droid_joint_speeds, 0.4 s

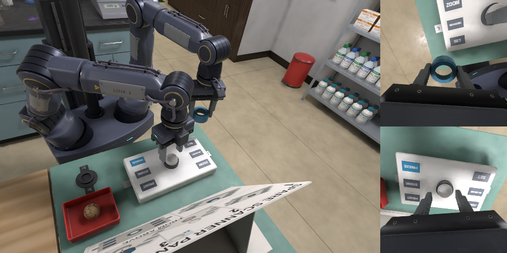R joints -29 44 10 56 -23 93 39, 510 19 84, 0 0 -100, 0 100 0, 52. L joints -59 29 -65 77 7 89 147, 459 182 119, 0 0 -100, -50 -86 0, 56. Torso joints 292. Base. Camera 812 -262 597, -47 54 -69, 66 74 12

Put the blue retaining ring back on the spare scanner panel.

[0.15, -0.46, -0.01, 0.33, 0.04, 0.09, -0.16, 0.52, 0.01, 0.16, 0.09, -0.14, 0.12, 0.05, 0.12, 0.58, 0.000, 0.000, 0.000, 0.000]
